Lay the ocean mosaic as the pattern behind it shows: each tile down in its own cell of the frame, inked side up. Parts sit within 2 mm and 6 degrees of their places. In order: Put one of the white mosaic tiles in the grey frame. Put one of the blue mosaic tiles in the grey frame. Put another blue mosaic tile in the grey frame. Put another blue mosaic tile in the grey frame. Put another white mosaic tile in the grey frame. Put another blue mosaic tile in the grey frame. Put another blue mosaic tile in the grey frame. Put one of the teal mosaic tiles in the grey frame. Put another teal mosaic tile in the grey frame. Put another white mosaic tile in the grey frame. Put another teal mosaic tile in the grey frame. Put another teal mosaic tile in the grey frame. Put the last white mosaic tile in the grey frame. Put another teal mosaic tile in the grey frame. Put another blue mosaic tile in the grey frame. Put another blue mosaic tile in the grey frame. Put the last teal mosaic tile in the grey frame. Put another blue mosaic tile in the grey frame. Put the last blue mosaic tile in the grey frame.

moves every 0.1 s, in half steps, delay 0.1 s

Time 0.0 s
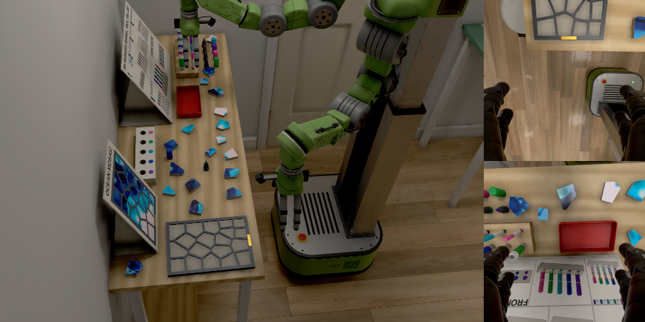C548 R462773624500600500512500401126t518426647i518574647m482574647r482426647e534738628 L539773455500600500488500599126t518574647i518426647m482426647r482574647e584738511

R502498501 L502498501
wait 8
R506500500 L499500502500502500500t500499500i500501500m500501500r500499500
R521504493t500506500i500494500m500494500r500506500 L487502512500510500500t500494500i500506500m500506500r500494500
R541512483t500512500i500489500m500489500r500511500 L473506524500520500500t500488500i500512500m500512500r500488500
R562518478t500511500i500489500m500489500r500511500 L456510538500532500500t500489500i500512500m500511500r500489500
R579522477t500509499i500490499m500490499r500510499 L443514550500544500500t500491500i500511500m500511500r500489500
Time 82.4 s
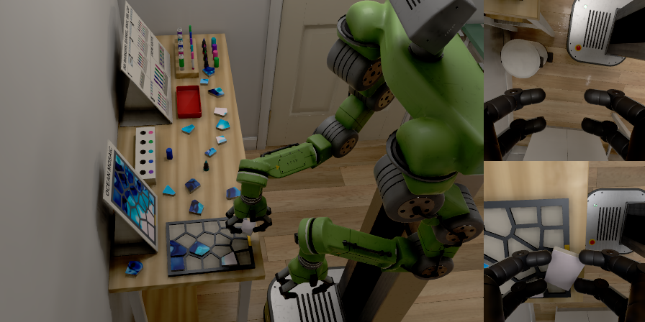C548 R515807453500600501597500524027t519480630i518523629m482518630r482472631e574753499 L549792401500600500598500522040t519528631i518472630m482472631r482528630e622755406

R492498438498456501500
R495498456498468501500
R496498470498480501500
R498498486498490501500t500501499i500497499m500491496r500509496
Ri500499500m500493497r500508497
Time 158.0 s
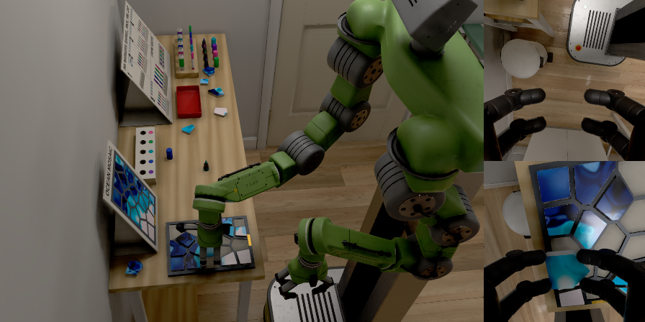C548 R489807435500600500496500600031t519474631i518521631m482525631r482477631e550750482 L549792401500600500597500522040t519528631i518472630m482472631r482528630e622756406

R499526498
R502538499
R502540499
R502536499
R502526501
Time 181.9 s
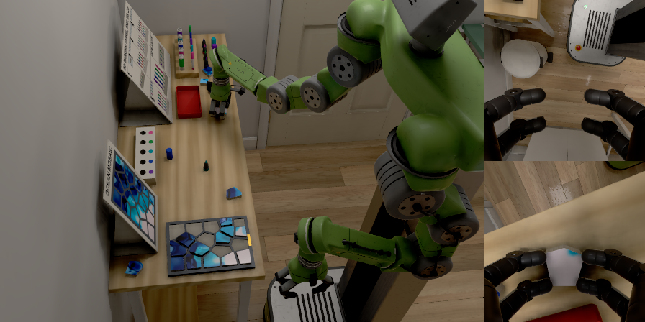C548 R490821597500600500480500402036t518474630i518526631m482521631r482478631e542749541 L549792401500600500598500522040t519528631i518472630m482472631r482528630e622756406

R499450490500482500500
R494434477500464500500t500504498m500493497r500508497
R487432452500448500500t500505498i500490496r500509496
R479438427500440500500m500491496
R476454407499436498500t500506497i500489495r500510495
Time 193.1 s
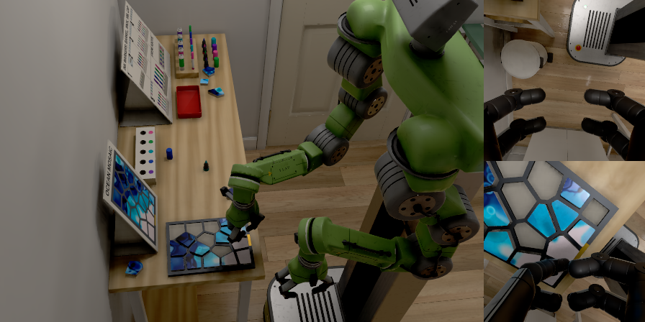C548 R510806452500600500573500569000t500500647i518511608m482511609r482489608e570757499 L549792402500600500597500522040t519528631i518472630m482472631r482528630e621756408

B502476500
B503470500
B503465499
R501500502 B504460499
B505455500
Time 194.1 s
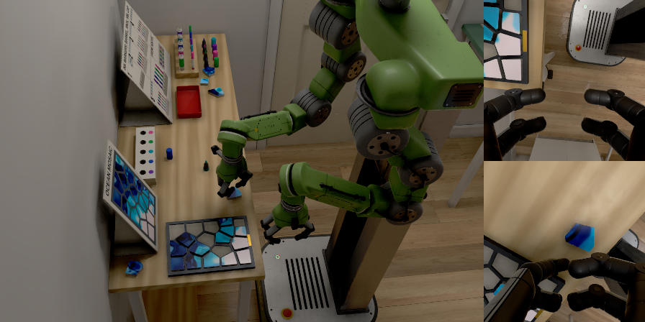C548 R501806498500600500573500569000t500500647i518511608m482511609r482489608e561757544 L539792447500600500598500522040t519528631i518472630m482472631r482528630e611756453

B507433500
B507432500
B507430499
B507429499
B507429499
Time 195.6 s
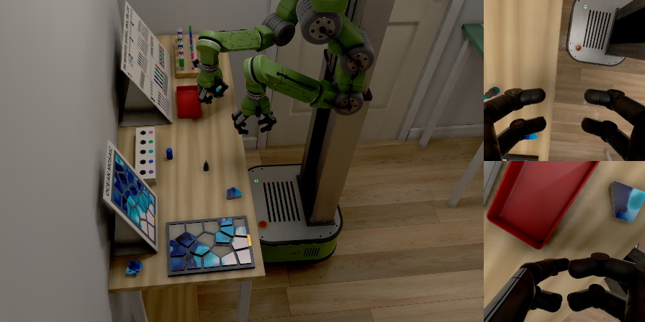C548 R479806601500600499573500568000t500500647i518511608m482511609r482489608e540757646 L518792550500600500598500521040t519528631i518472630m482472631r482528630e590756555

B504459499
B504464500
B503469500
B503474500
B502480500
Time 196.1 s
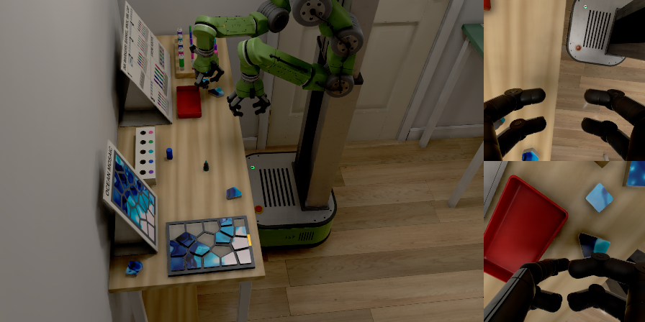C548 R476806619500600499573500568000t500500647i518511608m482511609r482489608e536757664 L514792569500600500598500521040t519528631i518472630m482472631r482528630e586756573

B501486500
B501492500
hold
hold
hold
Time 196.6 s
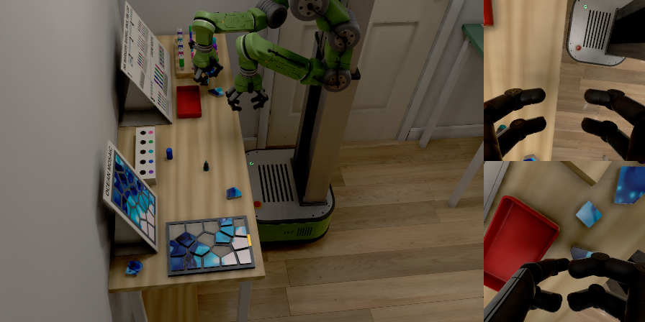C548 R475806623500600499573500568000t500500647i518511608m482511609r482489608e536757668 L513792573500600500598500521040t519528631i518472630m482472631r482528630e585756577

hold
hold
hold
R501480502500502500500
R501460502500506500500
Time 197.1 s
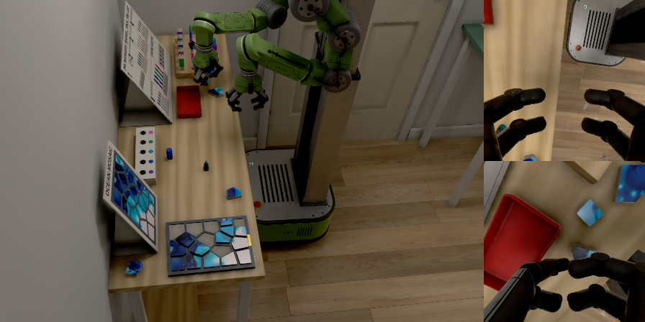C548 R475805623500600500574500568000t500500647i518511608m482511609r482489608e535757668 L513792572500600500598500521040t519528631i518472630m482472631r482528630e585756577

R497438505500510500500
R491426515500512500500
R475432538500514500500
R457448565502516499500e488458503 Le500502500
R445470582502518499500
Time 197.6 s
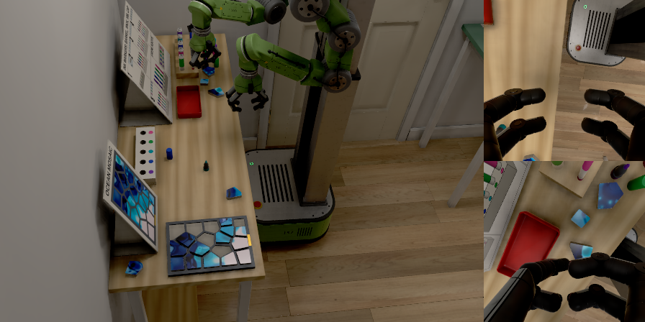C548 R470789631500600499581501559000t500500647i518511608m482511609r482489608e533749668 L513792572500600500598500521040t519528631i518472630m482472631r482528630e585756577

R439490590502518499500
R436500595502518499500
R434500596500516500500
R433498594501516502500
R435500593502518501500
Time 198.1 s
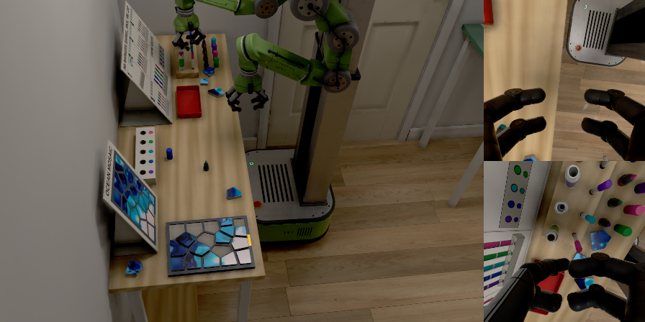C548 R453788655501600499589500545000t500500647i518511608m482511609r482489608e525746670 L513792572500600500598500521040t519528631i518472630m482472631r482528630e585756577

R438500595502518501500
R436500595502518501500
R436498595502518501500
R436498595502516501500
R437500593501516502500
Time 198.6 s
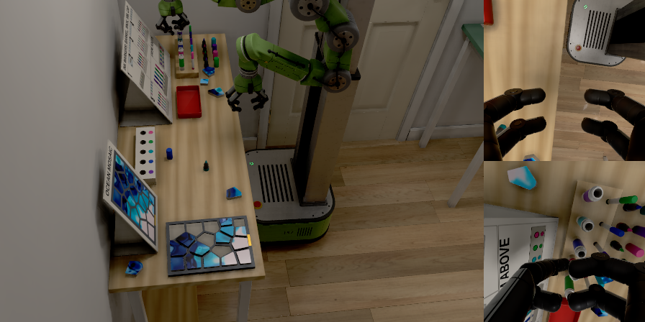C548 R436788680501600499595499530000t500500647i518511608m482511609r482489608e510743675 L513792572500600500598500521040t519528631i518472630m482472631r482528630e585756577

R438504588501516502500
R449528573502516501500
R465554555503516503500
R481570532501514504500
R491568515501512504500
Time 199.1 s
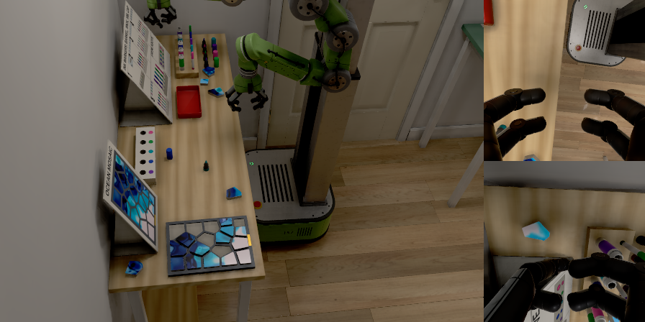C548 R424798697501600499599499517000t500500647i518511608m482511609r482489608e499744682 L513792572500600500598500521040t519528631i518472630m482472631r482528630e585756577

R499554502501510502500
R499540498501506504500
R492530492496502509500
R483524484491500515500
R479520483488500518500
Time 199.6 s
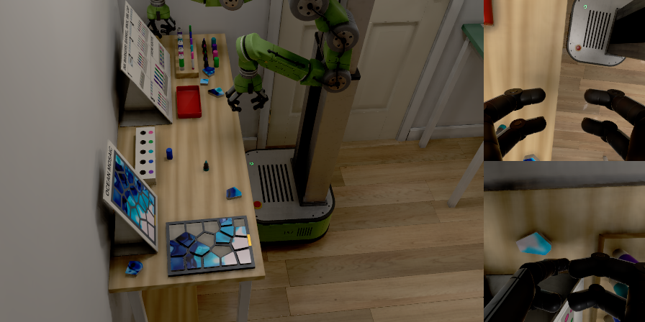C548 R422809696496600496599504512000t500500647i518511608m482511609r482489608e500748682 L513792572500600500598500521040t519528631i518472630m482472631r482528630e585756577

R481520484488500518500
R489512488
R497504495497500505500
hold
hold
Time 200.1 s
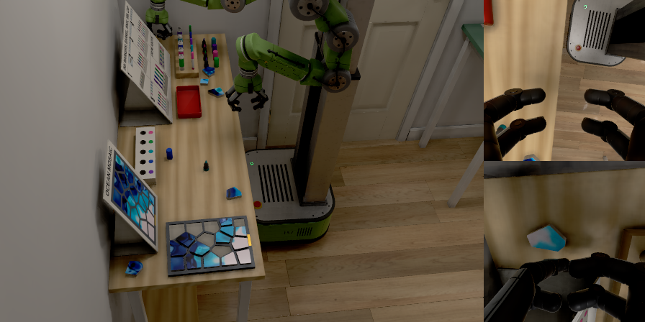C548 R418812694488599491599513511000t500500647i518511608m482511609r482489608e501750682 L513792572500600500598500521040t519528631i518472630m482472631r482528630e585756577

hold
hold
hold
R503498497
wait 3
R500510500
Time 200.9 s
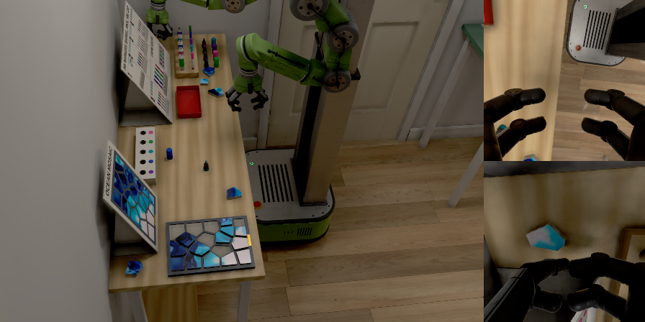C548 R419812693488599491599513511000t500500647i518511608m482511609r482489608e501750682 L513792572500600500598500521040t519528631i518472630m482472631r482528630e585756577

R498520501
R498526501
R500524500
R502520499
R502512499
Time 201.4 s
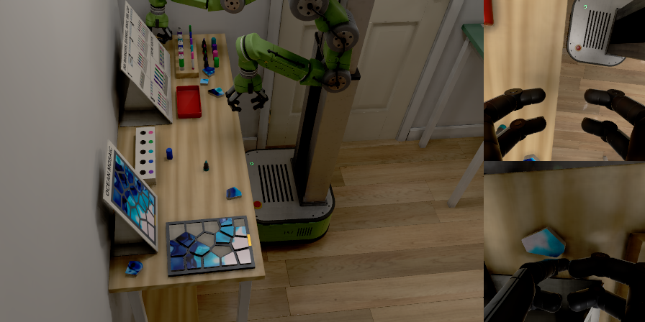C548 R418817693488599491599513511000t500500647i518511608m482511609r482489608e501751683 L513792572500600500598500521040t519528631i518472630m482472631r482528630e585756577

R497506503
R491502506
R486500510
R484500508
R485500506
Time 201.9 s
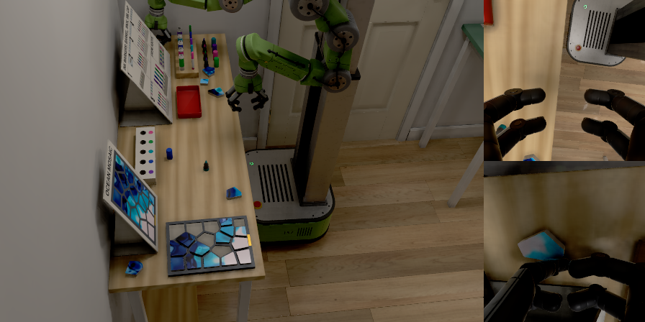C548 R416819695488599491599513511000t500500647i518511608m482511609r482489608e497750684 L513792572500600500598500521040t519528631i518472630m482472631r482528630e585756577

R487498505
R493498504
R497496503
R502492499
R506484498
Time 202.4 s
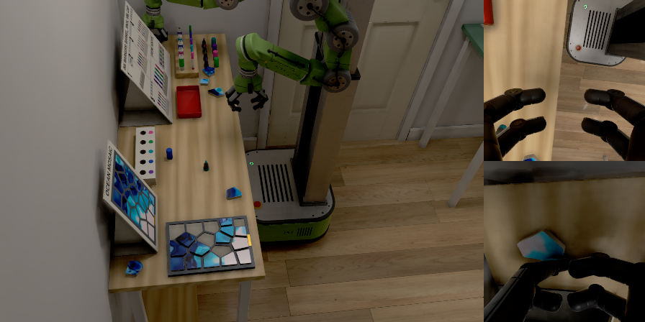C548 R413819696488599491599513511000t500500647i518511608m482511609r482489608e495748684 L513792572500600500598500521040t519528631i518472630m482472631r482528630e585756577

R508472498
R506462498502502499500
R499470498507500494500
R499488498509500487500
R499498498510500483500
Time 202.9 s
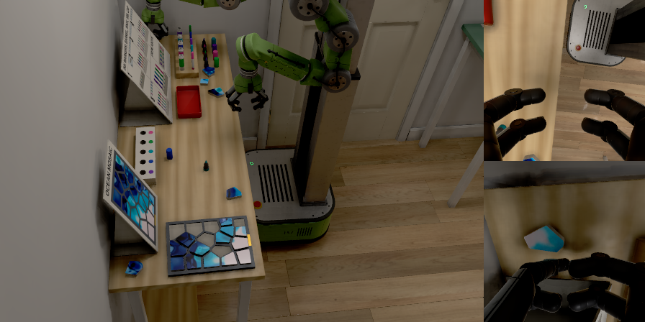C548 R414812696490599494599510511000t500500647i518511608m482511609r482489608e494746683 L513792572500600500598500521040t519528631i518472630m482472631r482528630e585756577

R499494498512500482500
R499466498
R501434498
R504408499
R504396501
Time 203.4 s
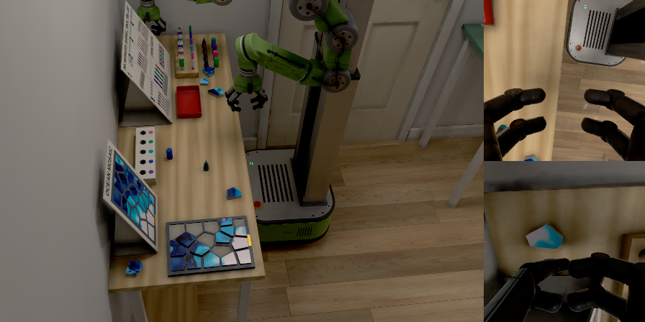C548 R413804696499600500599501512000t500500647i518511608m482511609r482489608e490741682 L513792572500600500598500521040t519528631i518472630m482472631r482528630e586756577

R504392501
R506398500499498498500
R518422497499486498500
R532448498499470498500
R539474498501450498500
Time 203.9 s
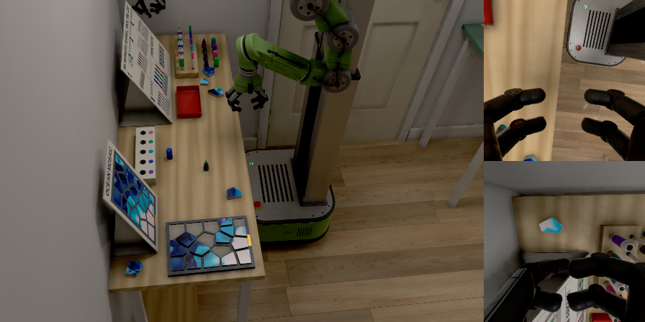C548 R416780695499600500598501518000t500500647i518511608m482511609r482489608e492734682 L513792572500600500598500521040t519528631i518472630m482472631r482528630e585756577

R537490499501436498500
R534502497499430498500
R531508498499430498500
R526516497499430498500
R522520498500430500500
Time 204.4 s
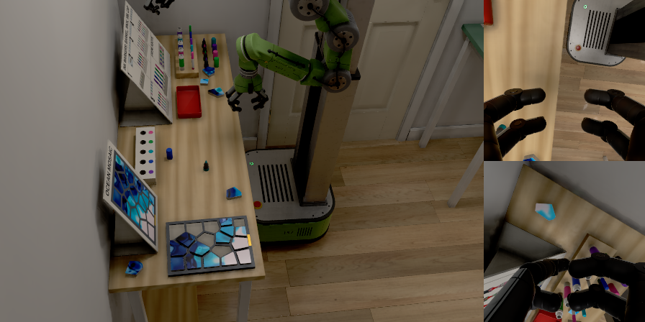C548 R425779695500600500572500570000t500500647i518511608m482511609r482489608e499733681 L513792572500600500598500521040t519528631i518472630m482472631r482528630e585756577

R516524500500430500500
R512526499500432500500
R508524498500442500500
R506520498500452500500
R504516499500464500500
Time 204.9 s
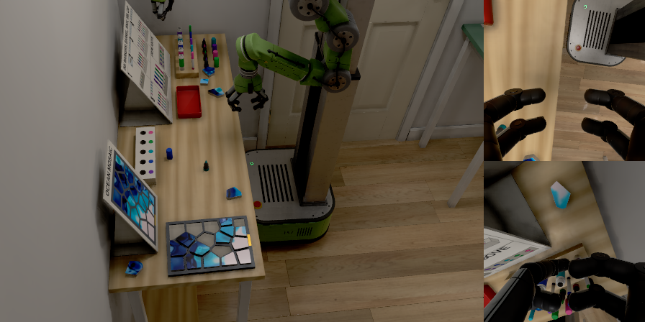C548 R428785695500600500521500598000t500500647i518511608m482511609r482489608e502734681 L513792572500600500598500521040t519528631i518472630m482472631r482528630e585756577

R502510499500476500500
R502504499
hold
hold
Ri500500501
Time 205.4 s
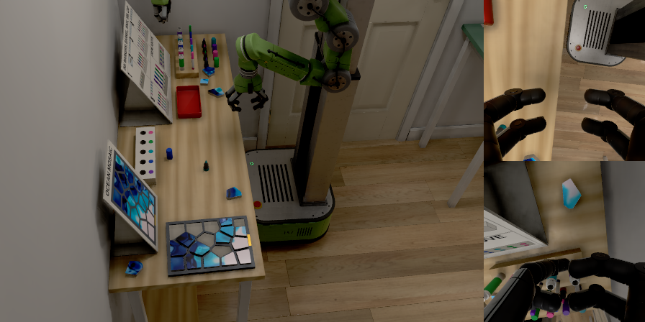C548 R428788695500600500506500600000t500500647i518511608m482511609r482489608e503735681 L513792572500600500598500521040t519528631i518472630m482472631r482528630e585756577

Rt503489504i500503511m500503511r500497511
Rt507467508i500520531m500520531r500480531
Rt512445504i500546537m500546537r500454537
Rt512447498i500555524m500555524r500445524
Rt509462494i500538508m500539508r500461508
Rt506479494i500521499m500521499r500479499
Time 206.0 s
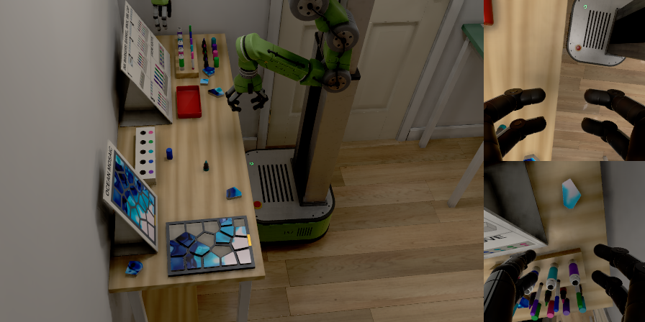C548 R428788695500600500506500600104t513441652i518561648m482561648r482439648e503735681 L513792572500600500598500521040t519528631i518472630m482472631r482528630e585756577

Rt504490496
hold
Rt501502499i500497500m500498500r500503500
Rt500509500i500491500m500492500r500509500
Rt500513500i500488500m500489500r500512500
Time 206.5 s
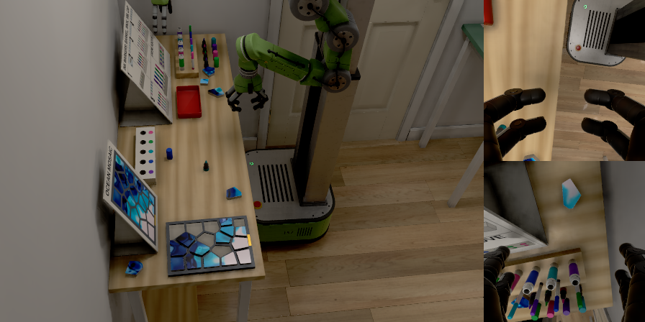C548 R428788695500600500506500600126t518429647i518571647m482572647r482429647e503735681 L513792572500600500598500521040t519528631i518472630m482472631r482528630e585756577

Rt500511500i500489500m500490500r500511500
Rt500507500i500489500m500490500r500511500
Rt500504500i500489500m500490500r500511500
Rt500504500i500489500m500490500r500511500
Rt500505500i500489500m500490500r500511499
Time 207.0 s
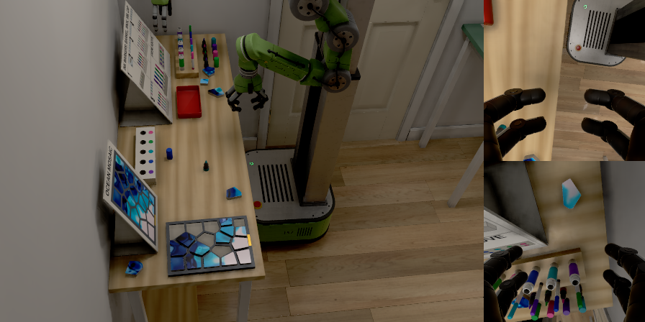C548 R428787695500600500506500600094t518443647i518553647m482555647r482447647e503735681 L513792572500600500598500521040t519528631i518472630m482472631r482528630e585756577

Rt500507500i500489495m500490498r500511494
Rt500508500i500489490m500490494r500512489
R502496499t500509499i500488485m500488489r500513486
R493486506501510502500t500509495i500490488m500488485r500510489
R480474511501524502500t500509491i500496493m500490489r500503494
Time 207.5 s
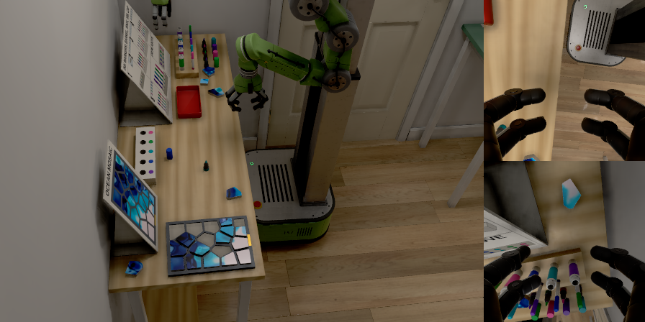C548 R427787695500600500507500600062t518455646i518533635m482536639r482468634e502734681 L513792572500600500598500521040t519528631i518472630m482472631r482528630e585756577

R465462517500538500500t500509488i500497498m500497494r500502498
R454454520500548500500t500511490m500502500
R442458523500554500500t500509499i500492498m500495498r500508498
R435468521500554500500t500496504i500499500m500498500r500501500
R440492516501542502500t500497500
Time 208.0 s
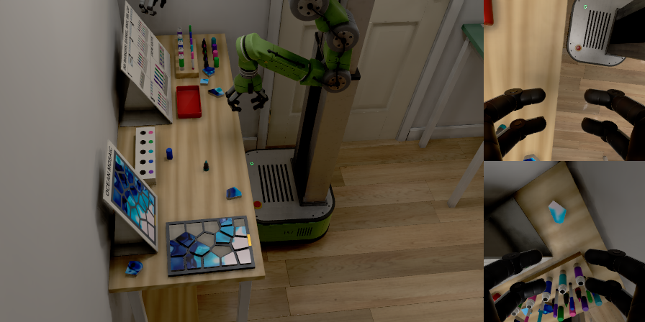C548 R415778700501600500545500589040t518470635i518526630m482529630r482474630e488726685 L513792572500600500598500521040t519528631i518472630m482472631r482528630e585756577

R450520507501522502500t500501494i500503501r500497501
R463554499501500502500i500501500r500499500
R474576494501480504500t500505497i500492497m500491497r500508497
R490596492501458504500t500499499i500501500m500501500r500499500
R497600490499444502500t500501500
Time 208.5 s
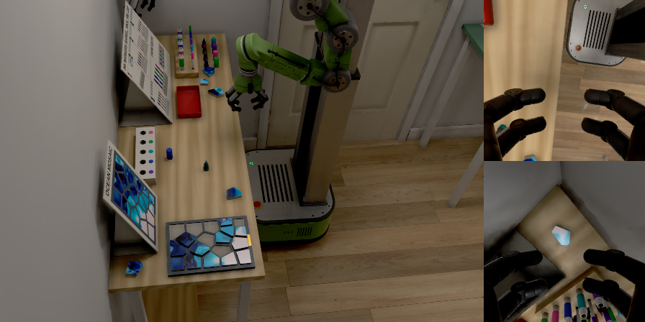C548 R404789701501600500550500587038t518471631i518525629m482525629r482475629e479728686 L513792572500600500598500521040t519528631i518472630m482472631r482528630e586756577

R502590491499442502500
R504570493501450504500t500501500
R507550494501462504500
R507534496501474502500
R504516499501486502500
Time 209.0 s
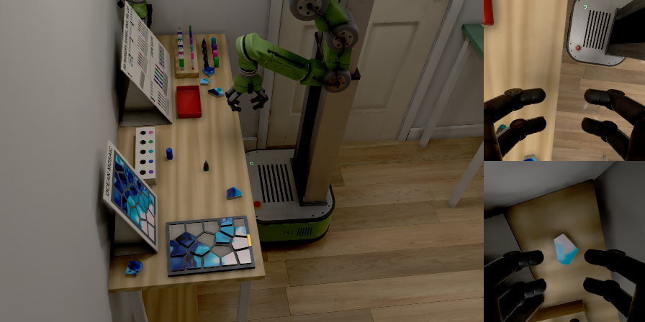C548 R404808700501600500509500600042t518471631i518529630m482529630r482471630e479732685 L513792572500600500598500521040t519528631i518472630m482472631r482528630e586756577

R502504499
hold
hold
R502512499
R502526499500498500500
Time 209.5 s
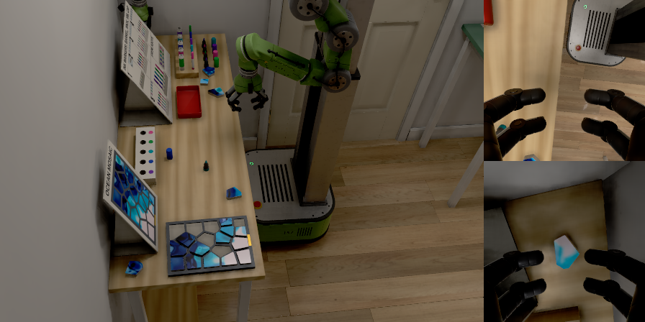C548 R404810700500600500506500600042t518471631i518529630m482529630r482471630e479732685 L513792572500600500598500521040t519528631i518472630m482472631r482528630e585756577

R502536499
R500538500500498500500
R502538499
R502530499
R502518499
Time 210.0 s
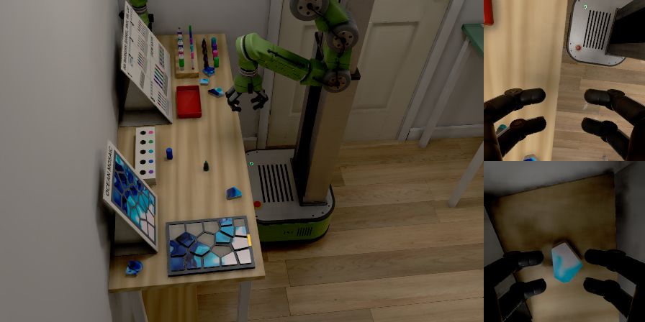C548 R404820700501600500504500600042t518471631i518529630m482529630r482471630e475731686 L513792572500600500598500521040t519528631i518472630m482472631r482528630e586756577

R500508500
R502504499
hold
hold
Rt500504500i500497500m500497500r500502500
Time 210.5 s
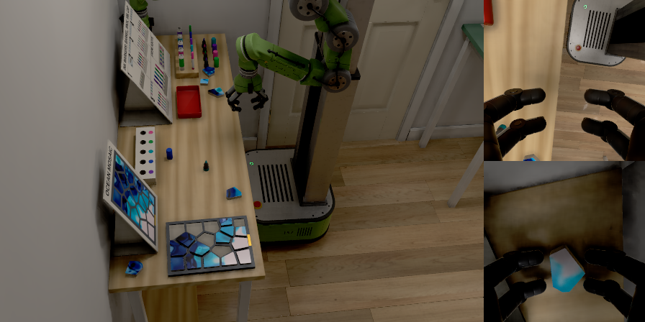C548 R404822700500600500504500600042t518471631i518529630m482529630r482471630e475731686 L513792572500600500598500521040t519528631i518472630m482472631r482528630e586756577

Rt500506500i500495500m500495500r500505500
hold
Ri500495500m500495500r500505500
Rt500501500i500495500m500495500r500505500
Rt500501500i500495500m500495500r500505500
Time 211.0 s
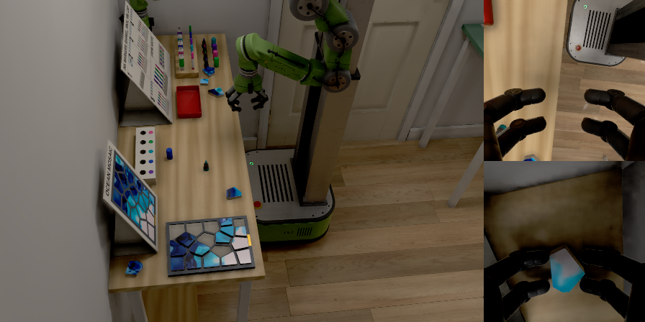C548 R404822700500600500504500600030t518477631i518523630m482523630r482477630e475731686 L513792572500600500598500521040t519528631i518472630m482472631r482528630e586756577

Rt500502500i500495500m500495500r500505500
Rt500501500i500495500m500501500r500499500
Rt500498500i500495501r500499500
Ri500495501
Ri500495500
